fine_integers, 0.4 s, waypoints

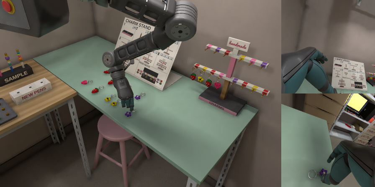R 134 -335 59, 11 -4 -99, -71 -70 -5, 23, tips 15 20 124, 15 74 125, 6 43 74, -10 40 66. L 242 254 328, 15 -84 -52, -92 7 -38, 96, tips 15 12 123, 21 -106 124, 4 -106 125, -13 -107 122. Base. Camera -551 -703 724, 72 33 -61, 41 -91 0
13441,-33514,5865,-28875,12157,-1834,2316,1451,2030,12443,1457,7391,12550,624,4301,7419,-985,4043,6597,24183,25378,32840,14453,-19306,12067,9600,1505,1199,12309,2111,-10566,12424,397,-10619,12530,-1254,-10691,12154,0,0,0

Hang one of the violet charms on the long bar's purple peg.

11655,-32479,5940,-28981,11992,-78,2308,1462,1948,12446,1446,7356,12546,619,4320,7450,-983,4043,6607,24186,25375,32839,14535,-19357,12058,9600,1502,1195,12310,2112,-10562,12425,395,-10616,12531,-1257,-10692,12153,-5,2,0
